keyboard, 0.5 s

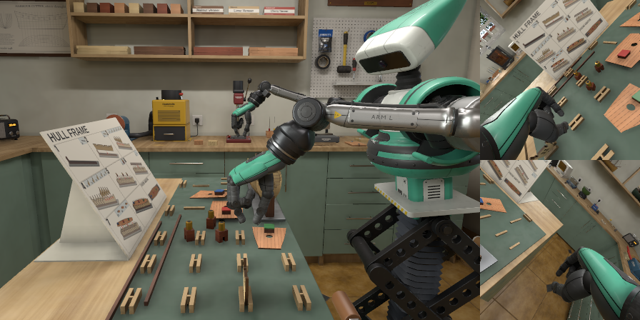R 6 162 1413, 0 100 0, -98 0 -21, 4, tips 15 33 124, 16 61 125, 6 44 74, -10 40 66, -21 39 60. L 18 224 586, -1 100 1, 98 1 -21, 4, tips 15 -33 124, 16 -61 126, 6 -43 74, -10 -40 66, -22 -39 60. Base. Camera 335, 0 19 98, 100 -1 0

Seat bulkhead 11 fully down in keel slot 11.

R> x1 L> a5 f16 s104 q12 l1
